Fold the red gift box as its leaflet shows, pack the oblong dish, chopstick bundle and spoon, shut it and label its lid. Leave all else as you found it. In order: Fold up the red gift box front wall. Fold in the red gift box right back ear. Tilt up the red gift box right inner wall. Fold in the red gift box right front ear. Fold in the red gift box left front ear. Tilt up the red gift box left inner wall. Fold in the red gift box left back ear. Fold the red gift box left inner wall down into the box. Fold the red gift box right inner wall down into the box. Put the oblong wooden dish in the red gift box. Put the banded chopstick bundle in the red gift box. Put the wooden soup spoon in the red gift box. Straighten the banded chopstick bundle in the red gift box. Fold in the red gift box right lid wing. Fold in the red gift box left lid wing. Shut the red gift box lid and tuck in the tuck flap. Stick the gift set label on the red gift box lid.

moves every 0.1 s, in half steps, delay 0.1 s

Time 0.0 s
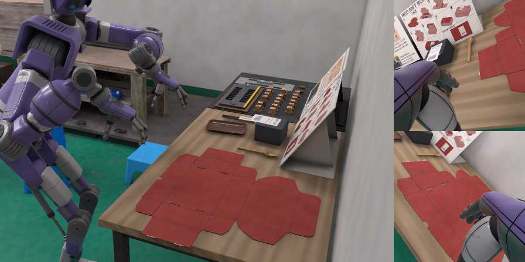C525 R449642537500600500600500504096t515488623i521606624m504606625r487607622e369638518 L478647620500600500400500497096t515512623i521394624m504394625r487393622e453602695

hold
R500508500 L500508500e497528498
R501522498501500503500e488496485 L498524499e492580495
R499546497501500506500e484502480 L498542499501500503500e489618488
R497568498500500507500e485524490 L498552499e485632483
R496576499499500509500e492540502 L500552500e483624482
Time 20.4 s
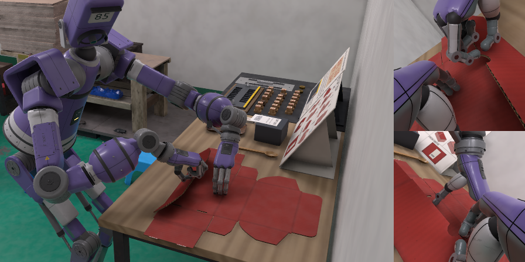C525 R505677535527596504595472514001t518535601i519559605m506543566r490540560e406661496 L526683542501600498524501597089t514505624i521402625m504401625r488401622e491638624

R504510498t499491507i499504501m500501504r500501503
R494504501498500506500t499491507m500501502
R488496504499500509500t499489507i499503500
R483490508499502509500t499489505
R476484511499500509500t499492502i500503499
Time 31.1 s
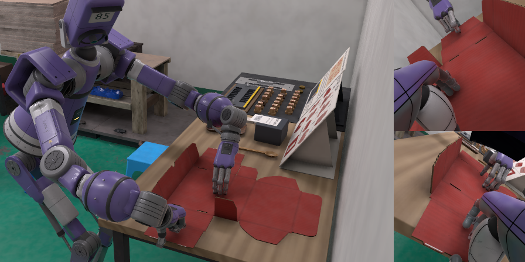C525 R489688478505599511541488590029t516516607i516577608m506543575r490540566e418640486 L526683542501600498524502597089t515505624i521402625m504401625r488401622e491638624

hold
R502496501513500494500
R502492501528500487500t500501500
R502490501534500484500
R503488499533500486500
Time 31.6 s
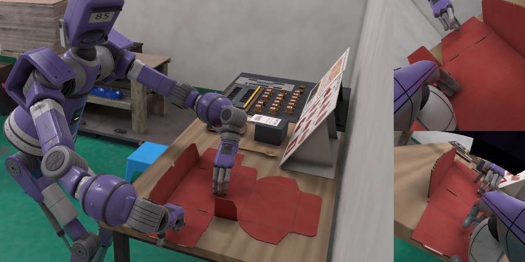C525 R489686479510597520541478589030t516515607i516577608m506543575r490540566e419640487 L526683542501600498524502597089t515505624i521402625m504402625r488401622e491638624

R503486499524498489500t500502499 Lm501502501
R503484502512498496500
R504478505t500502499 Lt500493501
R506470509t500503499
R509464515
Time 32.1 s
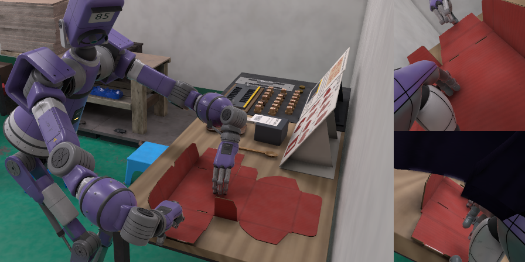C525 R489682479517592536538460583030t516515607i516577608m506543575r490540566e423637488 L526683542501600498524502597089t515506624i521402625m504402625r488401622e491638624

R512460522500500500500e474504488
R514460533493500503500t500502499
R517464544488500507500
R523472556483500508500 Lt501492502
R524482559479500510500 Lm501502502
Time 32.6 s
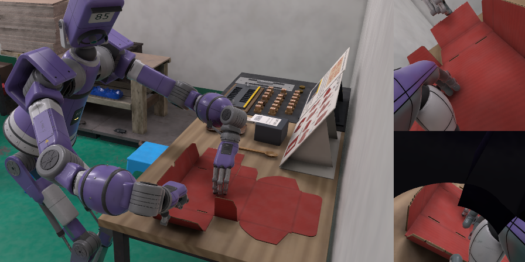C525 R491670486514594530539467586028t516517606i516577608m506543575r490540566e417638485 L526683542501600498524502597089t515505624i521402625m504402625r488401622e491638624

R518488543482500510500
R507490512490500505500 Lm501502502
R490480465t500499500
R478472431 Lt501494501
R484478444
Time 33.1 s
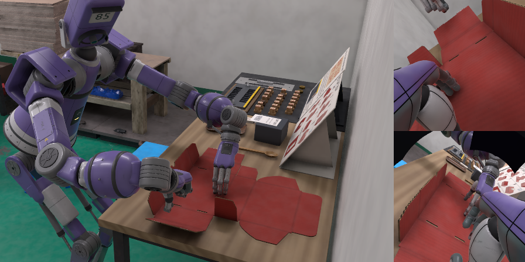C525 R492665488509598519540479589028t516517606i516577608m506543575r490540566e416637484 L526683542501600498524502597088t515505625i521402625m504401625r488401622e491638624

R494494477
hold
Lt500495500
Rt500499500
Rt501497504i500503505m500500504r500500501 Lm501502501
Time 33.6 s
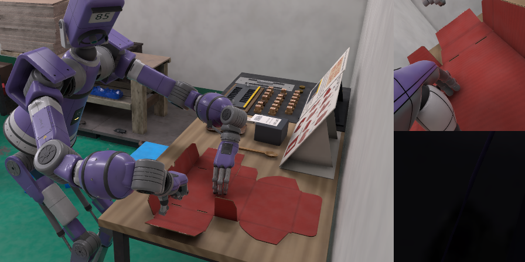C525 R490663483509598519540479589028t516517606i516577608m506543575r490540566e417634483 L526683542501600498524502597089t515505624i521402625m504401625r488401622e491638624

Rt503491512i500512514m499503520r500498513
Rt500482516i502522516m498525542r498510539 Lt501494501
Rt496478511i504522508m498548542r497547553
Rt498483504i505512501m499556525r496564538
Rt501490500i503505500m500532509r500546514 Lt501494502
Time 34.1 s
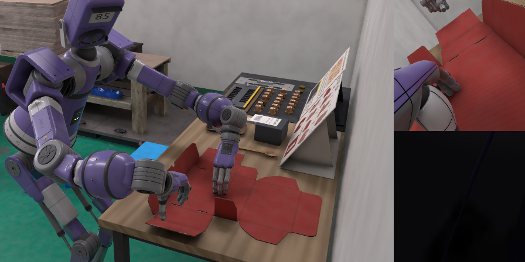C525 R490663483509598519540479589081t515495624i519603624m504579623r487568619e417634483 L526683542501600498524502597089t515505624i521402625m504401625r488401622e491638624

Rt500495499i502502500m500518500r501520499
Rr501510498 Lt501493502
Rt499499500
Rm500501500
Rt500505501i500497501m500498500r500500499
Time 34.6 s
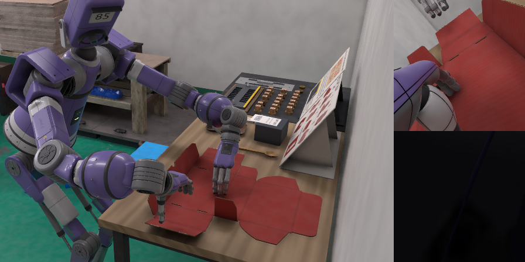C525 R490663483509598519540479589096t515487623i521606624m504606625r488606622e417634483 L526683542501600498524502597088t515505625i521402625m504401625r488401622e491638624

R498502506500508500500t500513501i500489501m500492500r500494500
R492502516500518500500t500516501i500484501m500487500r500488500
R485500523500528500500t500513500i500487500m500487500r500488500
R481498529501532498500t500513500i500488500m500487500r500488500
R481500533503536499500t500506500i500494500m500488500r500488500
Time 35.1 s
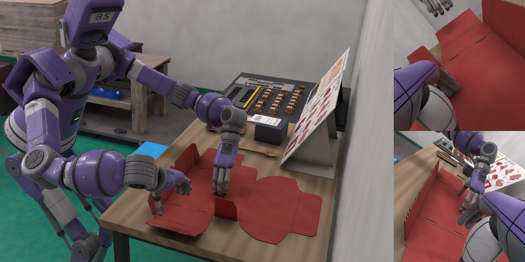C525 R488663486512598517553480582069t515505624i521589625m504592625r488593622e408637481 L526683542501600498524502597088t515505625i521402625m504401625r488401622e491638624

R480502535503538499500t500506500i500495500m500495500r500489500 Lt500495500
R480500535503538499500i500496500m500495500r500495500e418492487
R479500536502538497500t500505500m500499500r500497500
R479500536502538497500t500499500i500499500r500499500
R480500535503536499500t500502500i500498500m500499500
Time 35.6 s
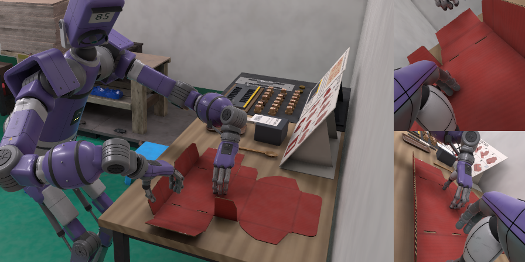C525 R483663495518598513576478561053t515514624i521581625m504582625r488582622e387637478 L526683542501600498524502597089t515505624i521402625m504401625r488401622e491638624

R483500534503534499500t500499500i500499500m500498500
R484500532503532499500
R485502526503528499500i500501500 Lt501494502
R488502523501524498500 Lm501502502
R492500516501516498500
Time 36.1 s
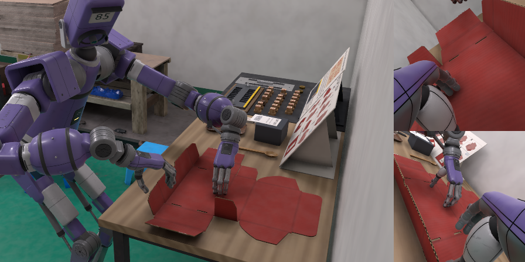C525 R477663504522597508591476533052t515513624i521580625m504580625r488581622e374629476 L526683542501600498524502597089t515505624i521402625m504402625r488401622e491638624

R495500511503510499500t500501500i500499500m500499500r500499500
R499506504502506501500t500504500i500498500
R502516501t500501500i500499500
R504526498t500503500i500498500m500499500r500498500
R504534498t499500500i500499500r500499500
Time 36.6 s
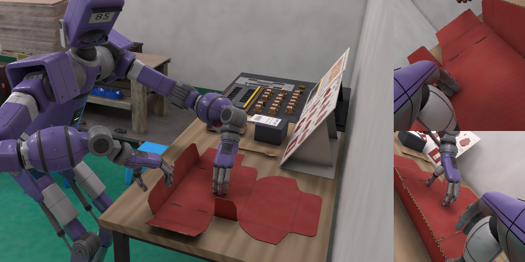C525 R476664507523597506593476526049t515515624i521579625m504580625r488580622e372627476 L526683542501600498524502597088t515505625i521402625m504402625r488401622e491638624

R504540498t500502500i500499500r500498500 Lt501495500
R503546495t500507500i500496500m500498500r500497500
R506544494t500501500i500498500m500497500
R506542494t500505500i500497500m500498500r500494500
R509532494t500499500i500499500r500497500
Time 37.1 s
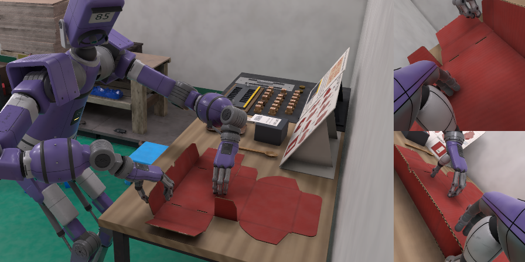C525 R477674506523597507593476526041t515520624i521576625m504577625r488577622e372632477 L526683542501600498524502597089t515505624i521402625m504401625r488401622e491638624

R510520495t500504500i500495500m500495500r500495500
R525508487498490503500t500504500i500495500r500496500 Lm501501501
R544498481497474508500i500495500m500495500 Lt500494502
R553492484495466511500t500504500m500499500 L498526503
R552492498495464511500t501514497i500493498m500497499r500497500
